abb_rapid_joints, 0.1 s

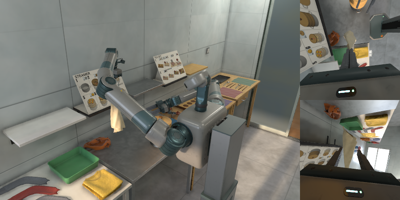R joints 93 67 -108 133 20 -8 63, 558 -122 334, 49 83 -27, -86 51 1, 60. L joints 121 14 -94 64 -65 105 -38, 664 77 539, 1 -1 -100, -100 -1 -1, 2. Torso joints 763. Base. Camera -455 1052 1126, 58 -71 -40, -77 -64 1
T_ROB_R: MoveAbsJ [93.4,67.0,-107.9,132.9,20.1,-8.3,62.6], vmax, fine, tool0;
T_ROB_R: g_MoveTo 60.4;
T_ROB_L: MoveAbsJ [120.8,14.4,-94.2,63.7,-64.7,105.3,-37.7], vmax, fine, tool0;
T_ROB_L: g_MoveTo 1.8;
Set_torso [763.0];
Set_base [0.0,0.0,0.0];

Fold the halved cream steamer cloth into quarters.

T_ROB_R: MoveAbsJ [91.8,67.4,-106.6,132.5,19.1,-6.8,62.4], vmax, fine, tool0;
T_ROB_L: MoveAbsJ [121.6,13.7,-95.4,62.5,-63.9,105.8,-39.3], vmax, fine, tool0;
T_ROB_L: g_MoveTo 0.0;
Set_torso [761.9];
Set_base [0.0,0.2,0.0];
